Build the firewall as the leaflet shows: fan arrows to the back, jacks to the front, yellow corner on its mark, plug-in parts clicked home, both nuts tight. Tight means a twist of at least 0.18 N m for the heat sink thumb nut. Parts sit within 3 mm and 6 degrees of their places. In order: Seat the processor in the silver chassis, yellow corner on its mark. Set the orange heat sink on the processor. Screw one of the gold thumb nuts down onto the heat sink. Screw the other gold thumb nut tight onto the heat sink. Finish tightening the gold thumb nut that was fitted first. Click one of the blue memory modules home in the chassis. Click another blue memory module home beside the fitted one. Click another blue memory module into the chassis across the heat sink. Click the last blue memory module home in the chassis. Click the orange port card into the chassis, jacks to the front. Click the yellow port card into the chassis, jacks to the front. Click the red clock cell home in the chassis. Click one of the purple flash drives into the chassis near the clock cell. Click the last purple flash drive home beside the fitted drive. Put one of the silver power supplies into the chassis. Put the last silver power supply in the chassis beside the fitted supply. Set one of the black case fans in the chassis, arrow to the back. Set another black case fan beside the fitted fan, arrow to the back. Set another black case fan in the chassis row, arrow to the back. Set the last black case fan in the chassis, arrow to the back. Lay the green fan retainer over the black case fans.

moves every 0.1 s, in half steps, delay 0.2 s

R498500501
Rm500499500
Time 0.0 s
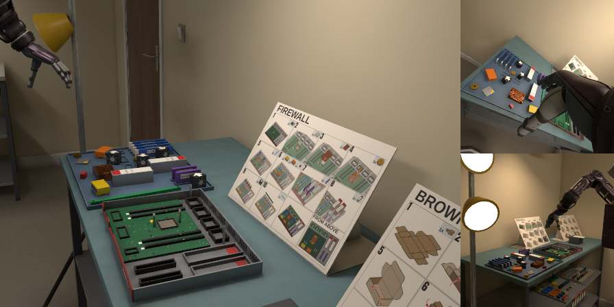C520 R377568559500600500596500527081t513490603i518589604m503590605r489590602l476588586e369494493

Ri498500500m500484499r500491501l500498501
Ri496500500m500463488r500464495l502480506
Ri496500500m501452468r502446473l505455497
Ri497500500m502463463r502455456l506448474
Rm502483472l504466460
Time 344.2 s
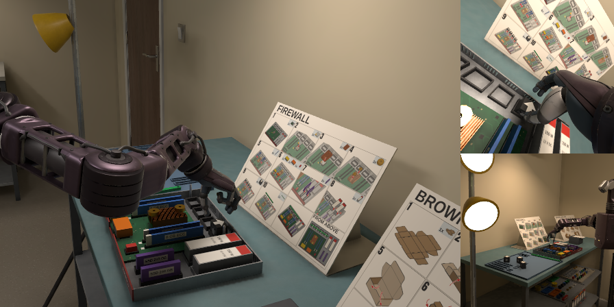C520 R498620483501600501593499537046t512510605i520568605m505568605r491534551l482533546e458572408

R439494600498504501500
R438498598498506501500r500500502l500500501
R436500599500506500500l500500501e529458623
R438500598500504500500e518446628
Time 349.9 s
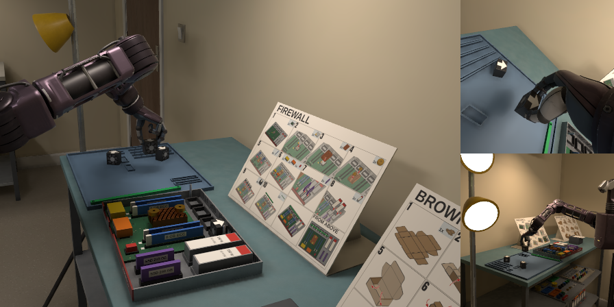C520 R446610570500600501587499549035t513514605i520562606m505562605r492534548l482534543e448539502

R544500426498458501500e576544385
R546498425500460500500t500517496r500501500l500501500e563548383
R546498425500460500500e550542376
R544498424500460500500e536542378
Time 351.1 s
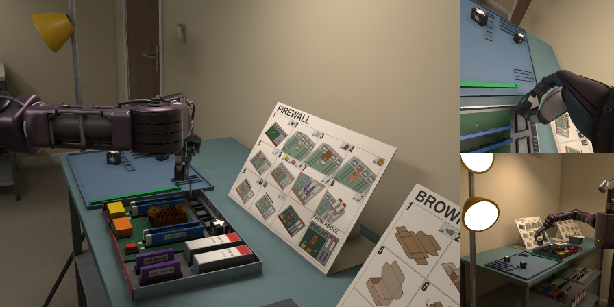C520 R475610523499600500519500598035t512514604i520562606m505562605r491536547l482535543e471559436

R547500427498458501500
R546502425498458501500
R543504428500458500500
R540508433499460498500
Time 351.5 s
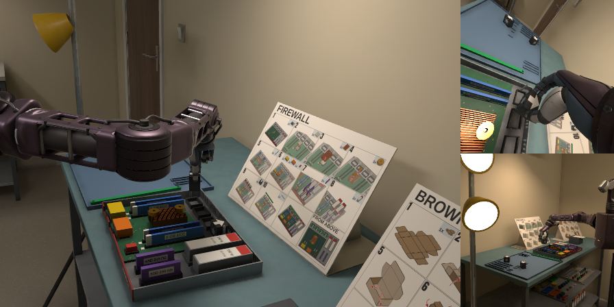C520 R485611508500600500491500600035t512514604i520562606m505562605r491536547l482535543e467565423

R536516441499464498500
R524528461499474498500
R513538479500484500500
R502544493
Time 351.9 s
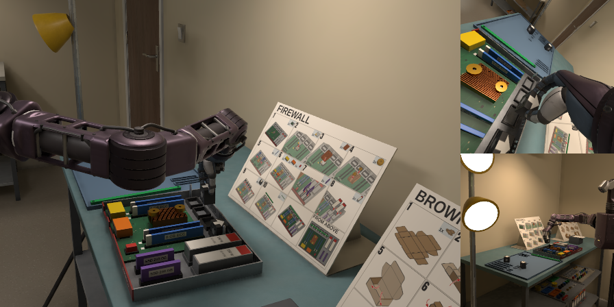C520 R493613494500600501466499594035t512514604i520562606m505562605r491536547l482535543e465567420

R499548498
R498534501
R498516501
R498504501499500498500
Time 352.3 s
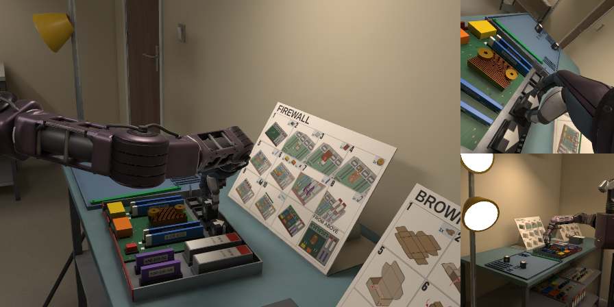C520 R494622493499600500461499592035t512514604i520562606m505562605r491536547l482535543e466567421

hold
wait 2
Rt502517497
R497498503
hold
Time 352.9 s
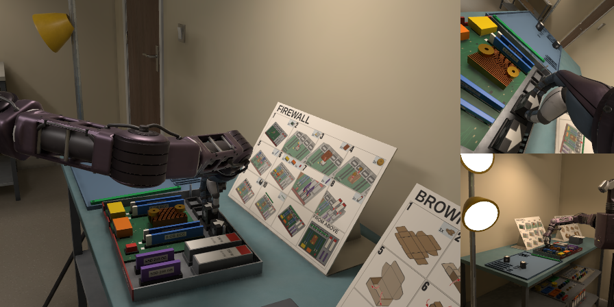C520 R494624493500600500461500592035t512514604i520562606m505562605r491536547l482535543e466567421

hold
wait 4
R496502501
R499506502501498502500
R499508504501496502500
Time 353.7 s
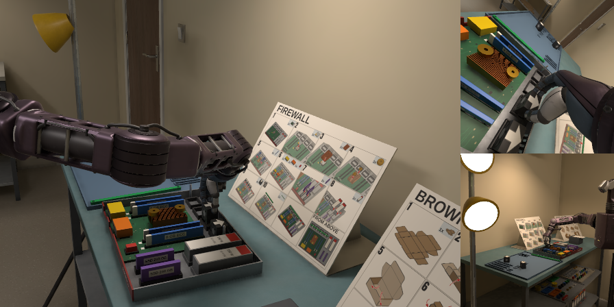C520 R494624493500600500461500592035t512514604i520562606m505562605r491536547l482535543e466567421

R499510502
R498510501
R498510501
R498510501
